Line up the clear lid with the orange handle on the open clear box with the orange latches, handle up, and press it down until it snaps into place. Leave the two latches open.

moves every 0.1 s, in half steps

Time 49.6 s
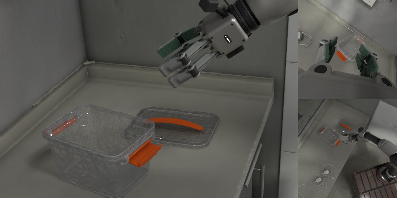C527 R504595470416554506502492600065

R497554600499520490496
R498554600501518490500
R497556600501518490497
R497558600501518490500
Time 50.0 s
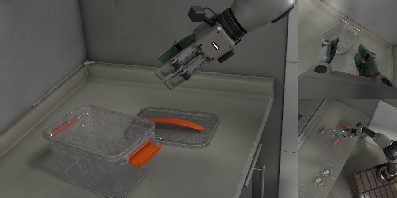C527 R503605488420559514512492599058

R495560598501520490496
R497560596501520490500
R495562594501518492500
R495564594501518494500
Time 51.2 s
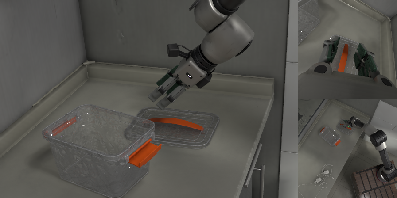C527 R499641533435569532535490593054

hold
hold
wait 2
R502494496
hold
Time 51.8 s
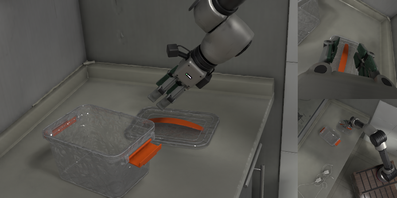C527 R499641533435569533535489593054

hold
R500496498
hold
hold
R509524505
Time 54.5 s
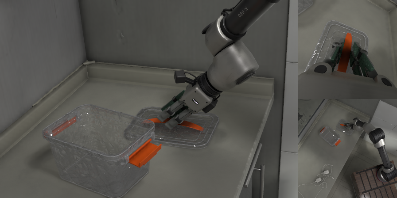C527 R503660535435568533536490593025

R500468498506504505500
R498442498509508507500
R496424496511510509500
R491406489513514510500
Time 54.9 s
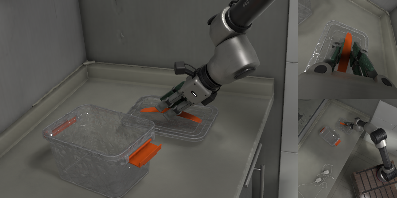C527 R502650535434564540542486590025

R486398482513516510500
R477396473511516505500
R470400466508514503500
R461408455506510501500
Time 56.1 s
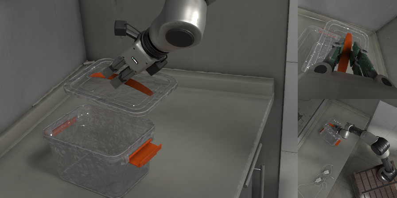C527 R473613503442562553556484581025

R435528420486500496500
R447530438488500497500
R465524456490500497500
R483514476494500499500
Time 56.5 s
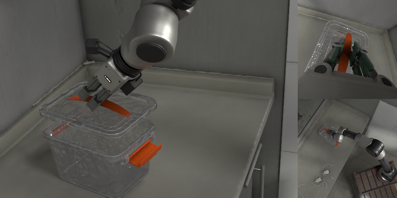C527 R461619490444568548556488582025

hold
R502498498
hold
R502496498
R502496498
hold
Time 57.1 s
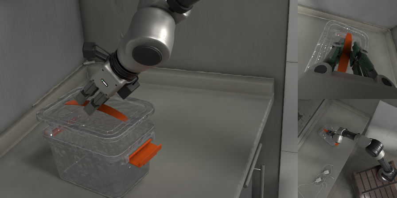C527 R461620488444568547556490582025

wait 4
R504496500
hold
hold
hold
R498508496500500496500
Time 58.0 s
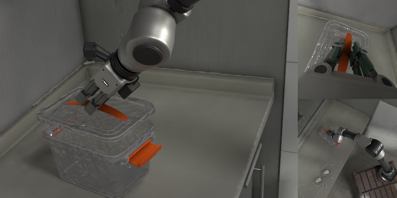C527 R461620489444568547556490582025

R497522492503500494500
R497530492503500494500
R498526496502500496500
R500522498
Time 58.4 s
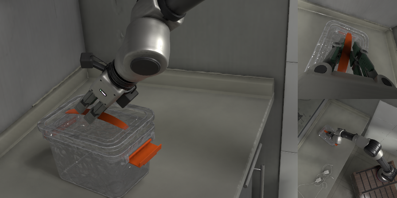C527 R460625488447570548556487582025

R502516498
R508506499
R514500502
R514502502498500502500
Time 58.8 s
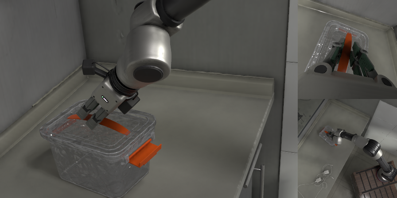C527 R461628488447570548556486582025

R508504501497500506500
R504510500497500506500
R502510498
R502510498500500502500
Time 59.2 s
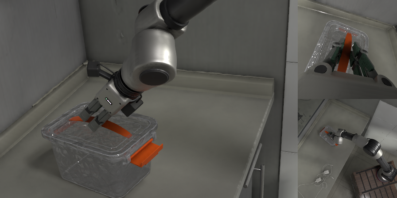C527 R462630488445569547556490582025

R502512498
R502512498
R502510498
R502504498
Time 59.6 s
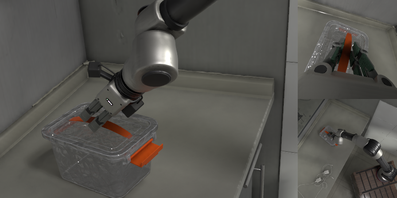C527 R462630488444568547556490582025

R502498498
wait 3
R502498498500500500510
R502498498500500500508
hold
hold
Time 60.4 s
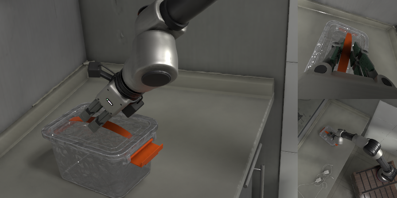C527 R462630488444568547556490582033

hold
hold
R500488498
R500476498
R505456493500500500540
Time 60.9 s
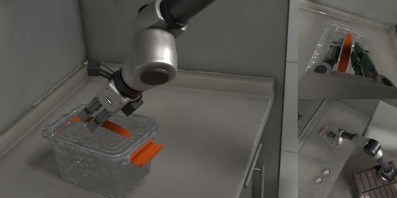C527 R462629488444568547556490582033

R514436483500500500540
R523422472500500500540
R534414466500500500540
R541420462500500500540
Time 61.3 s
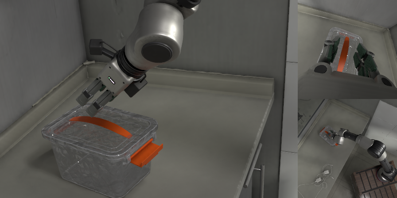C527 R465615484444569547556490582064

R542434465500500500540
R531456473500500500539
R516478486
hold
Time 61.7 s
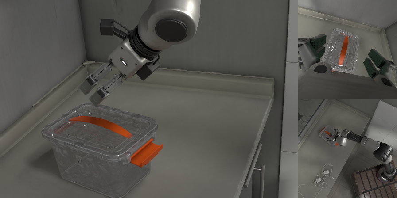C527 R471605478444568547556490582112

hold
hold
hold
hold
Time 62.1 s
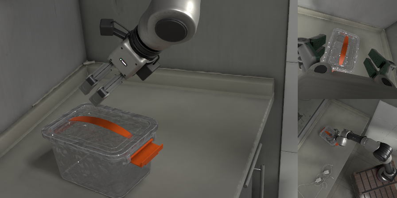C527 R471606478444568547556490582112

hold
hold
R502496498
hold
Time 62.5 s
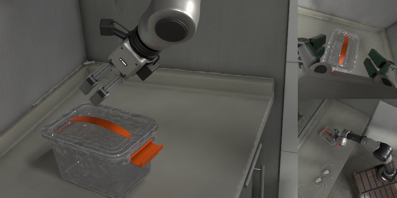C527 R471606478444569547556490582112

done
